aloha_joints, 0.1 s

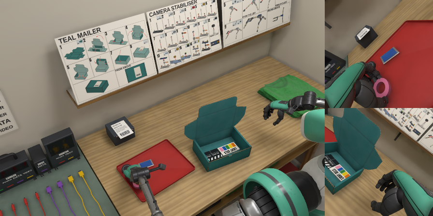R joints 55 73 -56 123 60 -55 38, 475 -214 1017, 6 11 -99, 96 27 9, 33, tips 15 23 125, 21 71 126, 4 71 125, -13 72 122, -27 74 109. L joints 15 60 -16 84 58 -47 4, 517 464 859, 1 0 -100, -100 0 -1, 43, tips 15 -14 124, 21 -73 126, 4 -73 125, -12 -67 122, -28 -91 109. Torso joints 321. Base. Camera -273 661 2019, 69 -29 -66, -40 -92 -2
[0.259, 1.042, -0.285, 1.466, 1.013, -0.825, 0.071, 0.45, 0.015, -0.014, 0.124, 0.021, -0.073, 0.126, 0.004, -0.073, 0.125, -0.012, -0.067, 0.122, -0.028, -0.091, 0.109, 0.956, 1.280, -0.981, 2.144, 1.045, -0.957, 0.658, 0.34, 0.015, 0.023, 0.125, 0.021, 0.071, 0.126, 0.004, 0.071, 0.125, -0.013, 0.072, 0.122, -0.027, 0.074, 0.109, 0.321, 0.000, 0.000, 0.000]

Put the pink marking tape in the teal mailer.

[0.262, 1.051, -0.281, 1.476, 1.018, -0.840, 0.076, 0.30, 0.016, -0.026, 0.123, 0.021, -0.065, 0.125, 0.004, -0.068, 0.124, -0.012, -0.067, 0.122, -0.027, -0.091, 0.109, 0.956, 1.280, -0.980, 2.144, 1.046, -0.957, 0.658, 0.35, 0.015, 0.023, 0.125, 0.021, 0.072, 0.125, 0.004, 0.071, 0.125, -0.013, 0.072, 0.122, -0.027, 0.074, 0.109, 0.321, 0.000, 0.000, 0.000]
